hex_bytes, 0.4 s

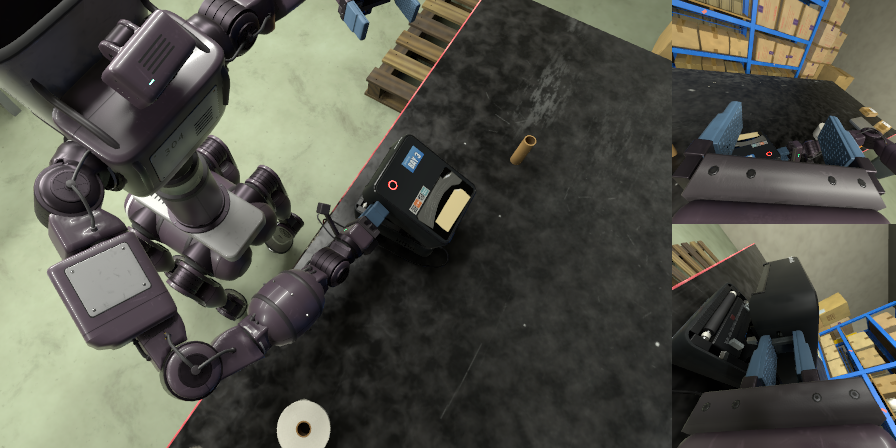R 97 972 424, 62 6 78, 33 -92 -19, 24. L 89 596 621, 50 7 -86, -85 -12 -51, 94. Camera 1140, 0 93 38, 100 0 0

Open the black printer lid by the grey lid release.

761A688228847FDB80FFF800800800800800800000
